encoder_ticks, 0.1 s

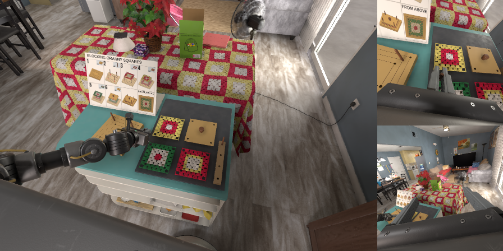R joints -1 63 50 131 -57 6 -88, 466 -424 1402, 86 50 -7, 51 -86 6, 110. L joints 17 53 -53 108 1 -45 -115, 539 337 923, 77 -6 -64, -8 -100 1, 7. Torso joints 895. Base. Camera 123 20 1584, 59 17 -79, 27 -96 0
2039,2770,2616,3538,1396,2111,1048,110,2239,2654,1445,3279,2063,1538,743,7,895,0,0,2048

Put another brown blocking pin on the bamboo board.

2039,2770,2616,3538,1396,2111,1048,110,2213,2704,1466,3265,2074,1552,789,0,895,0,0,2048
